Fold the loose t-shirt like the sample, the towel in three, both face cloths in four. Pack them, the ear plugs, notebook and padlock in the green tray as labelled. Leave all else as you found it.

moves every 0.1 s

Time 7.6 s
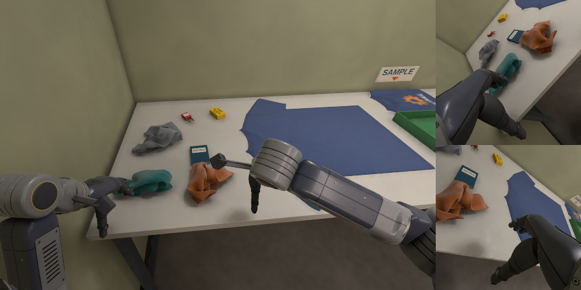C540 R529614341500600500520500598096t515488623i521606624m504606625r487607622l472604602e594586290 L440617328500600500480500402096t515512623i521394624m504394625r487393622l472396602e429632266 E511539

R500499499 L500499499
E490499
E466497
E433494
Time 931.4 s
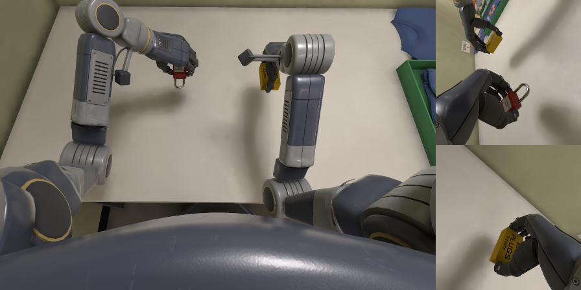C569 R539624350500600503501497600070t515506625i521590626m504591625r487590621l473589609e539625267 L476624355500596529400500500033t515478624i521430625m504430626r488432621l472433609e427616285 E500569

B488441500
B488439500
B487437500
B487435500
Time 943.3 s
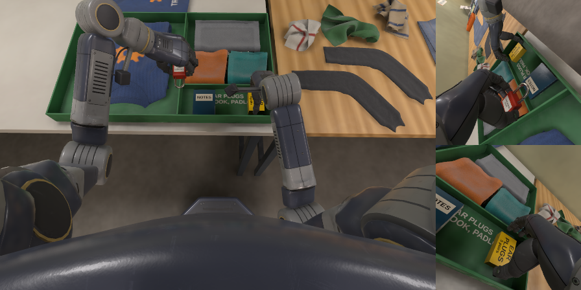C569 R533644347500600503503497600084t516499624i521595626m504599625r488596621l472597606e551629251 L476624355500596529400500500033t516478624i521430625m504430625r487433622l472433609e430616285 E500569

R501485500m500495501
R501487499500499500500m500497500
R500490499
R500493499
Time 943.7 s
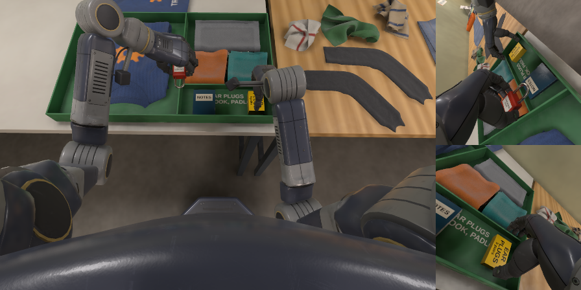C569 R533639347500600503502497600082t516499624i521595626m504595625r488596621l472597606e549628254 L476624355500596529400500500033t516478624i521430625m504430625r487433622l472433609e430616284 E500569

hold
hold
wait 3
R500501499
hold
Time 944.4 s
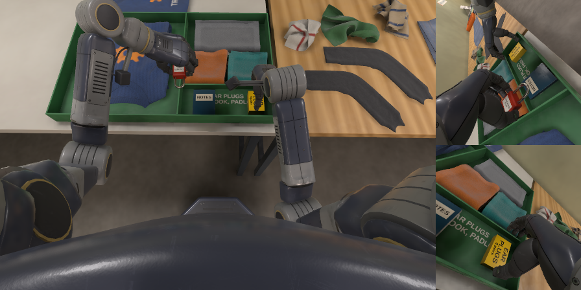C569 R533639347500600503502497600082t516499624i521595626m504595625r488596621l472597606e549628254 L476624355500596529400500500033t516478624i521430625m504430625r487433622l472433609e430616285 E500569

hold
R501498500 L501499499
R502495499501500500500 L505499498t499482496
R504492498t499499500m500501500r500501500 L511500497
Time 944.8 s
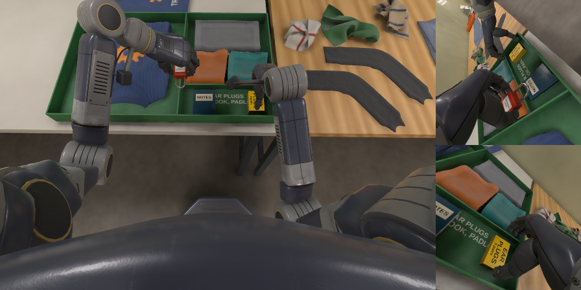C569 R534638347500600504502496600082t515499624i521595626m504595625r488596621l472597606e549628254 L478624355500596529400500500033t515478624i521430625m504430625r487433622l472433609e430616285 E500569

R507488497501500500500 L518501496500501500500
R509484497502501500500i500501500 L523501496
R510484497 L523502497
R511485497501500500500 L523503496501501500500
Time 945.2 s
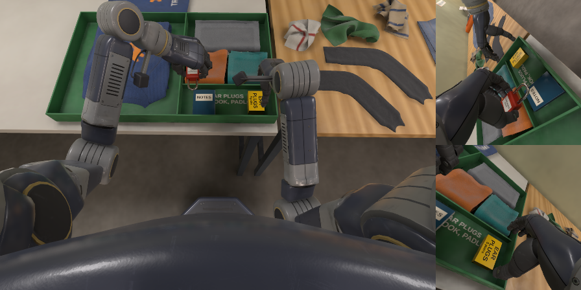C569 R537632346500600506502494600084t515498624i521596626m504596625r488597621l472597606e548628255 L487625353500596529400500501033t515478624i521430625m504430625r487432622l472433609e432617286 E500569

R512486497502500500500 L523504496
R512488497502500500500 L522504496
R513489497502500500500 L522505496
R514490496503500500500 L522506496
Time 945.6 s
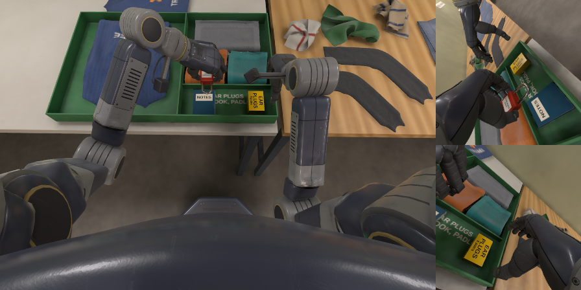C569 R543627345500600509502491600084t515498624i521596626m504596625r488597621l472597606e548628256 L497627352501596529400500502033t515478624i521430625m504430625r487432622l472433609e436617286 E500569

R515491496503500500500 L521507497
R516491496503500500500 L521508496
R516491496503500500500 L521510496
R517493496503500500500 L521511497
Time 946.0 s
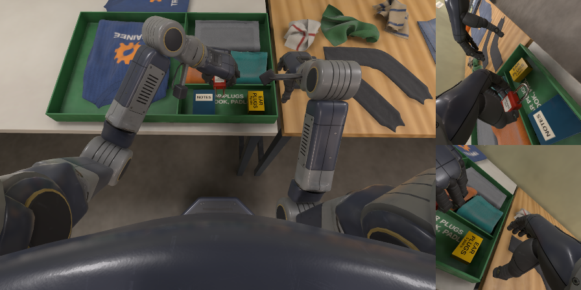C569 R550623344500599514502486599084t515498624i521596626m504596625r488597621l472597606e549628255 L506632351501596529400500502033t515478624i521430625m504430625r487432622l472433609e439618286 E500569

R518494497503500500500 L520512497
R519494497 L519512497
R515495497502500500500 L515510497
R510497497 L511507498
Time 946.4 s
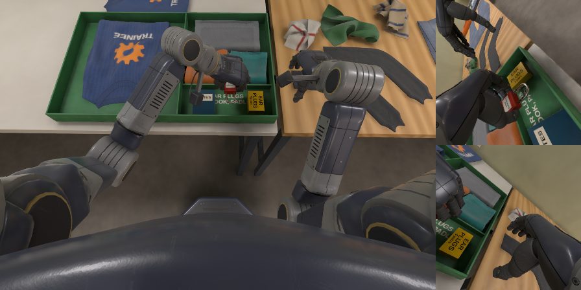C569 R557621343500599517502483598084t515498624i521596626m504596625r488597621l472597606e550628254 L514637350500596529400500502033t515478624i521430625m504430625r487432622l472433609e442618286 E500569

R506499498501500499500
L501500499
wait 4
R499499499
L499499499
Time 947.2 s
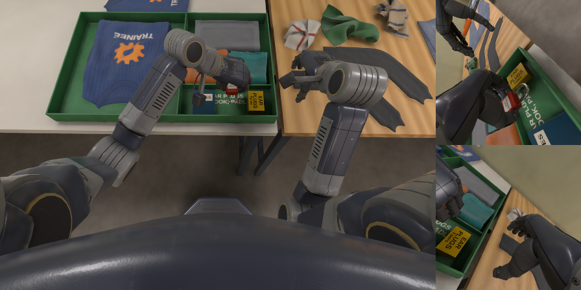C569 R558621343501598518502482598084t515498624i521596626m504596625r488597621l472597606e550628254 L515637350501596529400500502033t515478624i521430625m504430625r487432622l472433609e442618286 E500569

R499499499 Lt501482496r501502499
hold
hold
L500502499
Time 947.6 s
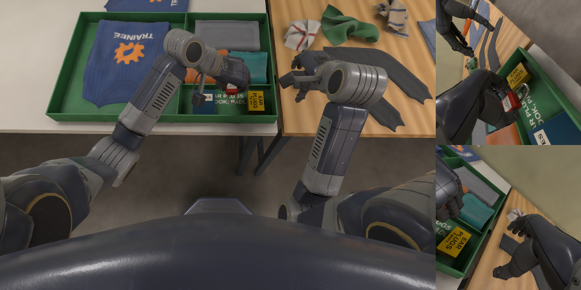C569 R558621343501598518502482598084t515498624i521596626m504596625r488597621l472597606e550628254 L515637350501596529400500502033t515478624i521430625m504430625r488432622l472433609e442618286 E500569

L500505499
L499508499
L499510499
L499512498r500501500
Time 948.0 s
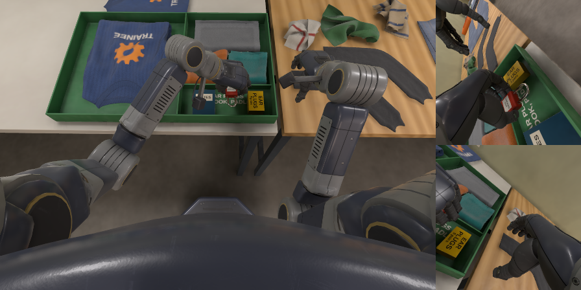C569 R558621343501598518502482598084t515498624i521596626m504596625r488597621l472597606e550628254 L514642350501596529400500502033t515478624i521430625m504430625r488432622l472433609e442619284 E500569

L499512498
L499511499
L499511499
L499509499
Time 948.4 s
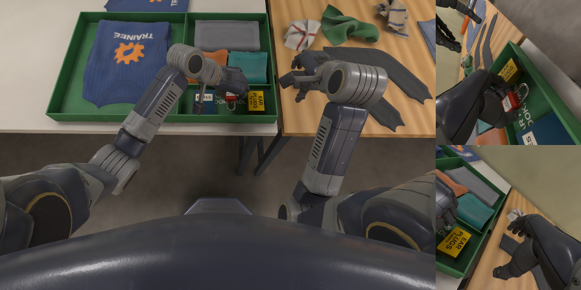C569 R558621343501598518502482598084t515498624i521596626m504596625r488597621l472597606e550628254 L514647350501596529400500502033t515478624i521430625m504430625r488432622l472433609e442621282 E500569

L499506499
hold
hold
hold
L500500499
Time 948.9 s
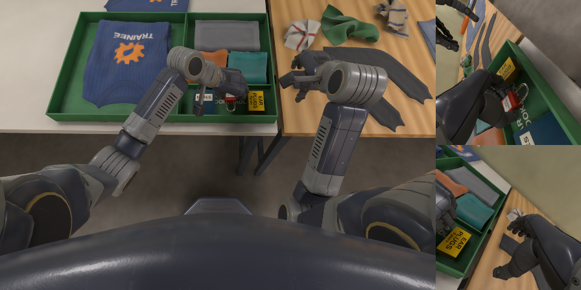C569 R558621343501598518502482598084t515498624i521596626m504596625r488597621l472597606e550628254 L514648350501596529400500502033t515478624i521430625m504430625r488432622l472433609e442621281 E500569

L500502499
L500503499
L500503499
L500503499
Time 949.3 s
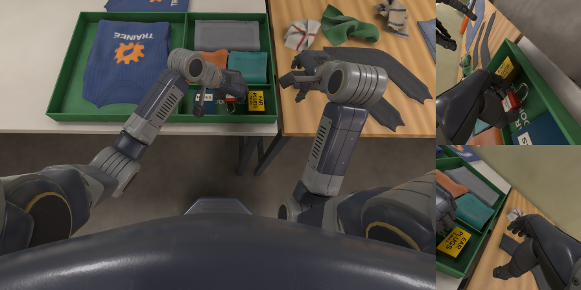C569 R558621343501598518502482598084t515498624i521596626m504596625r488597621l472597606e550628254 L514650350501596529400500502033t515478624i521430625m504430625r488432622l472433609e442621281 E500569

L499503499
L499503499
L500503499
L500502499
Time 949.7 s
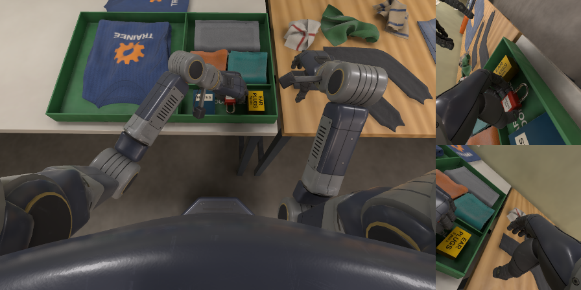C569 R558621343501598518502482598084t515498624i521596626m504596625r488597621l472597606e550628254 L514652350501596529400500502033t515478624i521430625m504430625r488432622l472433609e442622280 E500569

L500502499500501501500
L500503499
L500503499500500500500
L499503499t502482496m500504499
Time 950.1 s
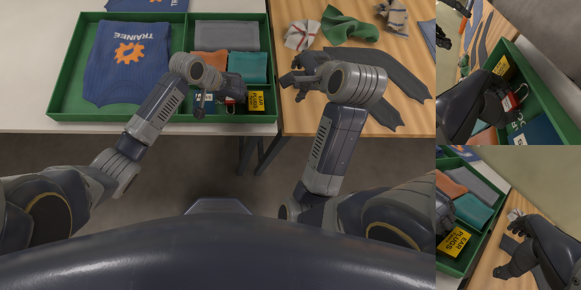C569 R558621343501598518502482598084t515498624i521596626m504596625r488597621l472597606e550628254 L514653350501596530400500503033t515478624i521430625m504431625r488432622l472433609e443622280 E500569

hold
hold
L500499499500500500500
hold
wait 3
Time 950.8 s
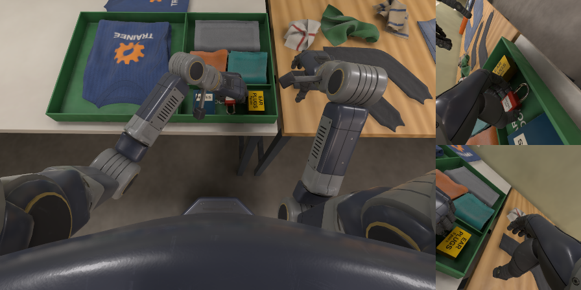C569 R558621343501598518502482598084t515498624i521596626m504596625r488597621l472597606e550628254 L514652350501595530400500503033t516478624i521430625m504430625r488432622l472433609e442622280 E500569

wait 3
L499501499
L499503499499500500500t500487497i500508498m500503499r500501500
Lt500496500i500503500m500501500
L499503499t500501500i500499500m500499500r500499500l500499500
Lt500502500i500498500m500498500r500498500l500497500
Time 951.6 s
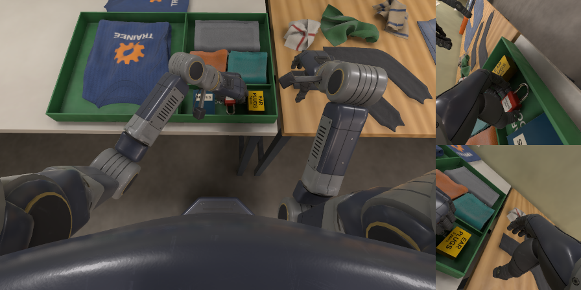C569 R558621343501598518502482598084t515498624i521596626m504596625r488597621l472597606e550628254 L514653350501596529400500503036t516480625i521429625m504430625r488431622l472433609e442622280 E500569

Lt501500500i500499500m500499500r500499500l500499500
Lt500501500i500498500m500498500r500499500l500498500
Lt500505500i500493500m500493500r500491500l500492500
Lt500506500i500490501m500493500r500490500l500488500
Lt500504500i501489501l500490500
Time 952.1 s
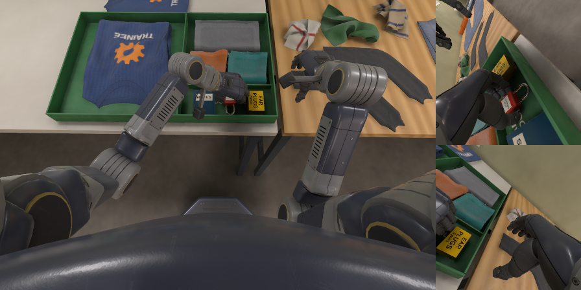C569 R558621343501598518502482598084t515498624i521596626m504596625r488597621l472597606e550628254 L514653350501596529400500503045t516485625i520427625m503423625r488423622l472424610e443622280 E500569

Li501489501
Lt499499500i501491500
Li501492500
L501497499
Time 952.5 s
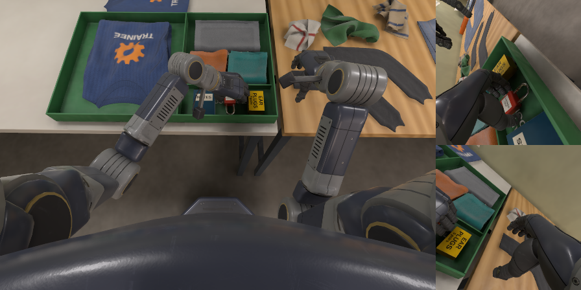C569 R558621343501598518502482598084t515498624i521596626m504596625r488597621l472597606e550628254 L514653350501596529400501503050t515485625i521418625m503422625r488420622l472419610e443622280 E500569

L501490499499499501500m501499500l500499500
L501481499500499501500i500502501
L500475498t500502500i500504500m500498500r500498500l500498500
L498472497i500504500
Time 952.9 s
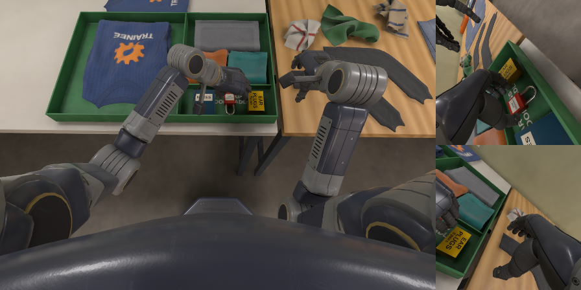C569 R558621343501598518502482598084t515498624i521596626m504596625r488597621l472597606e550628254 L514646350500596529400499502052t515485625i521417626m504420625r488420622l472418610e442620282 E500569

L496471497t500504500i500501500m500497500r500497500l500497500
L494475497499497500500
L492478496499494499500t500503500i500498500m500497500r500497500l500497500
L490481496498490498500t500502500
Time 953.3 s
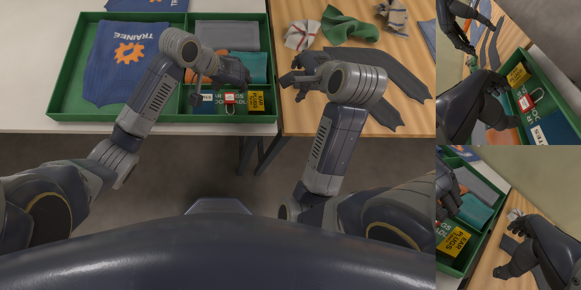C569 R558621343501598518502482598084t515498624i521596626m504596625r488597621l472597606e550628254 L511635349499596528400500497056t515489625i521417626m504417625r488417622l472414610e442619285 E500569

L488483496497487498500t500503500i500497500m500497500r500497500l500497500
L486484496497486498500
L484484496498485498500t500504500i500497500m500496500r500497500l500498499
L482486496498485498500
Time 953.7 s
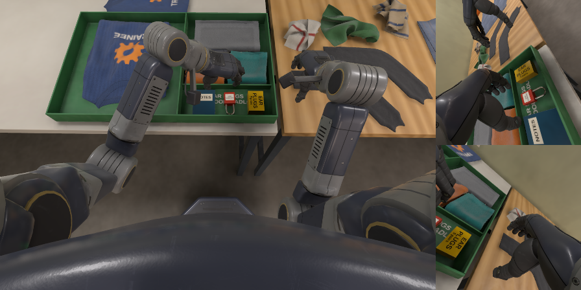C569 R558621343501598518502482598084t515498624i521596626m504596625r488597621l472597606e550628254 L505627347497597524403503476063t515492625i521414626m504414625r488414622l472411609e441620282 E500569

L481487496497486498500t500503500i500497500m500497500r500497500l500497499
L480487496497486498500
L480488496497485498500t501503500i500497500m500497500r500497500l500494498
L480489496498485498500l500497499
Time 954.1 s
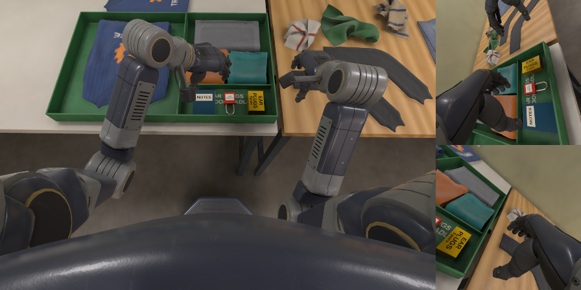C569 R558621343501598518502482598084t515498624i521596626m504596625r488597621l472597606e550628254 L497622346496598519411505455069t515495625i521411626m504411625r488411622l472409608e441622279 E500569

L480489496498486498500t500504500i500497500m500497500r500497500l500497499
L480490495498486498500
L480491496498485497500t500503500i500497500m500497500r500497500l500498499
L481491496499485497500
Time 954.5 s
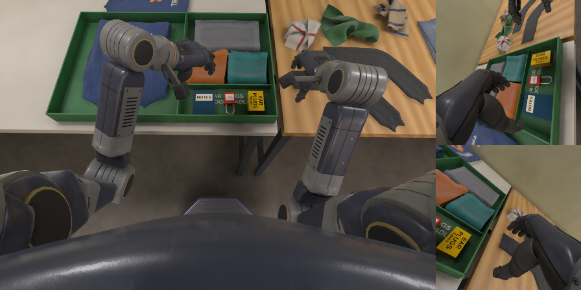C569 R558621343501598518502482598084t515498624i521596626m504596625r488597621l472597606e550628254 L488618344496599515423507436076t515499625i521408626m504408625r488407622l472406607e440623276 E500569

L481490495500486497500t500503500i500497500m500497500r500497500l500498499
L481491495501486497500t500502500
L481492495501485497500t500503500i500497500m500497500r500497500l499495498
L481492495500485497500
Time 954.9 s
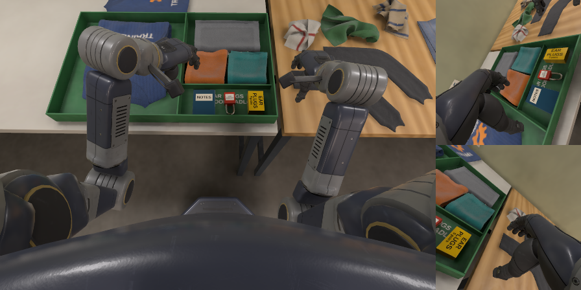C569 R558621343501598518502482598084t515498624i521596626m504596625r488597621l472597606e550628254 L479614342498599515440511421082t515502625i521405626m504405625r488404622l473406607e441625272 E500569

L480492496500486497500t500502500i500497500m500497500r500497500l500495498
L480492496501486497500
L480493495501485497500t500502500i499497500m500497500r500497500l500498499
L480493494500485498500t500502500
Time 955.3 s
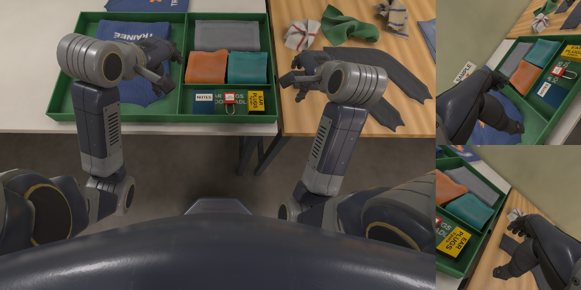C569 R558621343501598518502482598084t515498624i521596626m504596625r488597621l472597606e550628254 L471611341500599516460514409088t515505625i521401626m504401625r487401622l472401605e441626269 E500569

L480493495500486498500t500503500i500498500m500497500r500497500l500498499
L479494495501486497500l500498499
L480495495501486497500t500502500i500499500l500498499
L484496496500488498500i500499500
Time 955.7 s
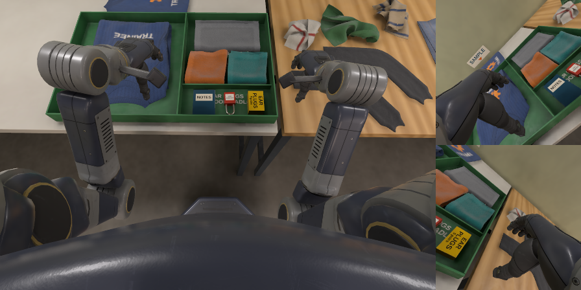C569 R558621343501598518502482598084t515498624i521596626m504596625r488597621l472597606e550628254 L462608339501599516481516403094t515508624i521399626m504399625r487398622l472399604e441626266 E500569

L488498497500492498500
L494499498500496499500
hold
hold
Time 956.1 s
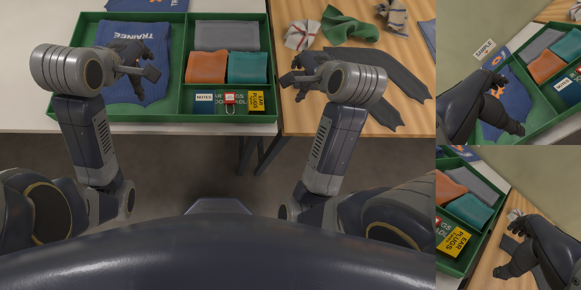C569 R558621343501598518502482598084t515498624i521596626m504596625r488597621l472597606e550628254 L458608339501599516490516402095t515508624i521398625m504399625r487398622l472399604e442626266 E500569

hold
L500499499
B497500500
B487500500
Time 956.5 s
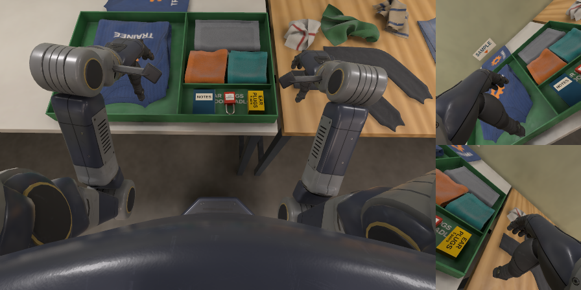C569 R558621343501598517502483598084t515498624i521596626m504596625r488597621l472597606e550628254 L458608338501599516489516402095t515508624i521398625m504399625r487398622l472399604e441626266 E500569

B472500500
B459500500
B449500500
L500498496501500500500 B443500500
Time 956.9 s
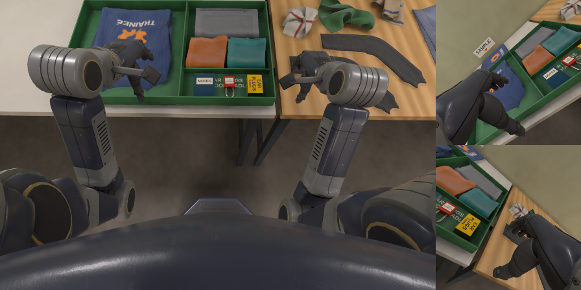C569 R558621343501598518502482598084t515498624i521596626m504596625r488597621l472597606e550629257 L458607338501599516489517402095t515508624i521398625m504399625r487398622l472399604e441626269 E500569

B441500501
B443500501
B448500500
B457500500
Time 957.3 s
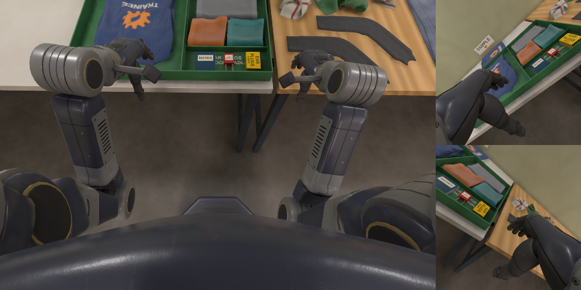C569 R558621344501598518502482598084t515498624i521596626m504596625r488597621l472597606e550629258 L458607339501599517489517402095t515508624i521398625m504399625r487398622l472399604e442626269 E500569

B468500500
B482500500
hold
hold
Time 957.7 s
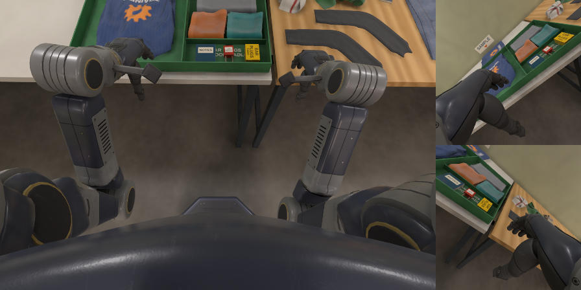C569 R558621344501598518502482598084t515498624i521596626m504596625r488597621l472597606e550629255 L458607339501599517489517402095t515508624i521398625m504399625r487398622l472399604e441626267 E500569

hold
hold
hold
hold
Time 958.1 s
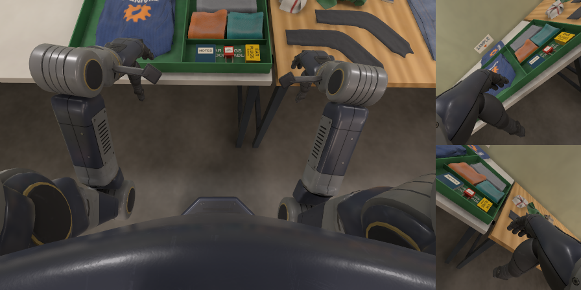C569 R558621343501598518502482598084t515498624i521596626m504596625r488597621l472597606e550628254 L458607339501599517489517402095t515508624i521398625m504399625r487398622l472399604e441626266 E500569

hold
hold
hold
hold
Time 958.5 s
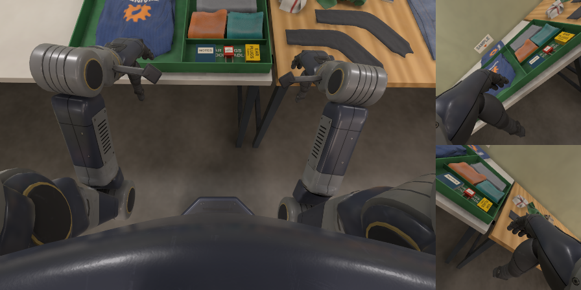C569 R558621343501598518502482598084t515498624i521596626m504596625r488597621l472597606e550628254 L458608339501599516489517402095t515508624i521398625m504399625r487398622l472399604e441626266 E500569

E500493
E500471
E500440
E500415
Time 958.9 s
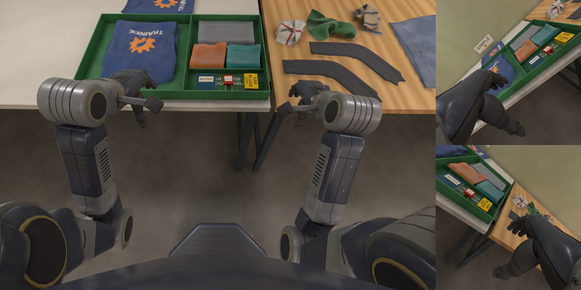C560 R558623341501598518502482598084t515498624i521596626m504596625r488597621l472597606e550631251 L458610336501599517489517402095t515508624i521398625m504399625r487398622l472399604e441629263 E500560

E500409
E500426
E500455
hold
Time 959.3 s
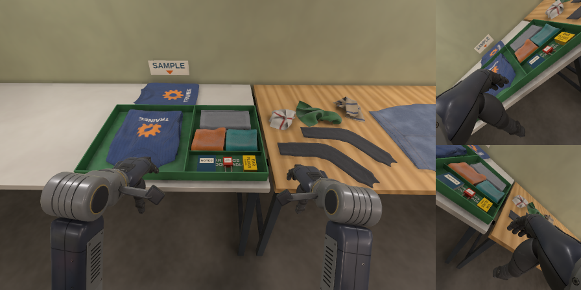C543 R558629337501598518502482598084t515498624i521596626m504596625r488597621l472597606e550636247 L458615332501599517489517402095t515508624i521398625m504399625r487398622l472399604e441634259 E500543

hold
hold
hold
hold
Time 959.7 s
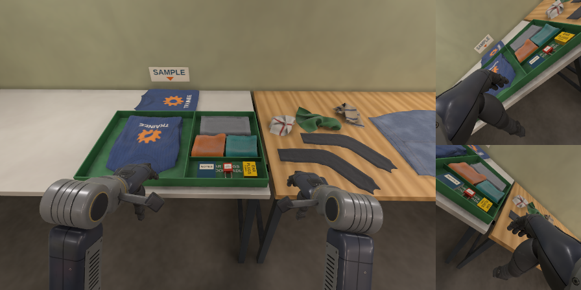C542 R558629336501598518502482598084t515498624i521596626m504596625r488597621l472597606e550637247 L458616332501599517489517402095t515508624i521398625m504399625r487398622l472399604e441634259 E500542

hold
hold
hold
hold
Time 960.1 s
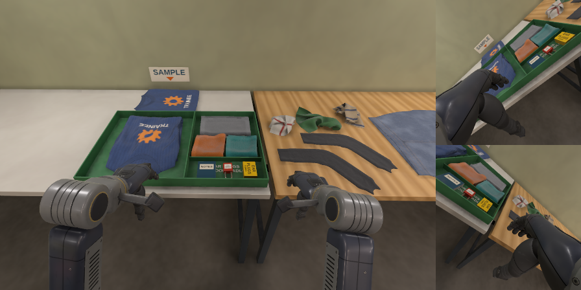C542 R558629336501598518502482598084t515498624i521596626m504596625r488597621l472597606e550637247 L458616332501599517489517402095t515508624i521398625m504399625r487398622l472399604e441634259 E500542

done
